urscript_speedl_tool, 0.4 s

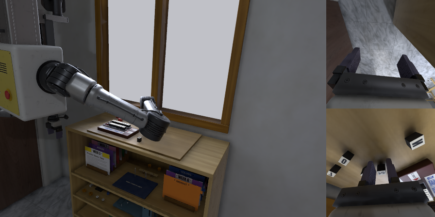R -67 489 1115, 0 100 0, -83 0 -55, 29. L -693 632 1317, 0 100 0, 82 0 -58, 94. Base. Camera 1326, 2 29 96, 100 -6 0

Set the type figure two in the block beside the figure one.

speedl(in_tool([0.000, 0.000, 0.000, 0.00, 0.00, 0.00]), a=5) # right
rq_move(255) # right
speedl(in_tool([0.000, 0.000, 0.000, 0.00, 0.00, 0.00]), a=5) # left
rq_move(0) # left
set_base([0.000, 0.000, 0.000])
